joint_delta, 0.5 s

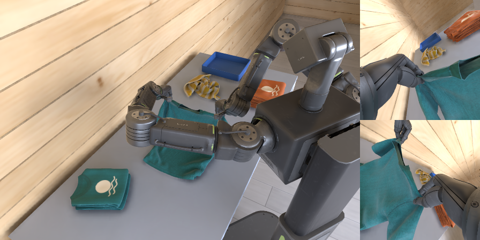R joints 124 -14 -115 117 73 -81 140, 377 102 210, 17 -3 -99, 98 -13 17, 0, tips 13 32 106, 18 42 106, 5 41 106, -10 38 102, -23 40 92. L joints 104 61 -118 92 130 -29 -37, 586 249 209, 13 -24 -96, -71 66 -26, 0, tips 8 -36 104, 18 -39 104, 3 -43 108, -11 -38 102, -24 -40 92. Torso joints 742. Base. Camera -333 569 981, 68 -27 -68, -41 -91 -5

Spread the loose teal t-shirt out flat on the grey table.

R438546455503450497480500t505536480i497479489m499489494l500500500 L459424496452501541503501t509468482i496516492m501514492l500500500 B500500500
